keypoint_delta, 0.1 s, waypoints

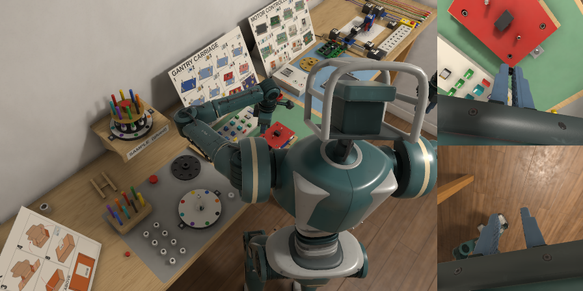R 810 972 956, -1 100 0, 96 1 -27, 30. L 171 1004 880, -1 100 1, -20 1 -98, 7. Base. Camera 1946, 0 78 62, 100 0 0

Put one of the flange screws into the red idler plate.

R499500500500500500500500500 L501507501503500507500500493 B500500500
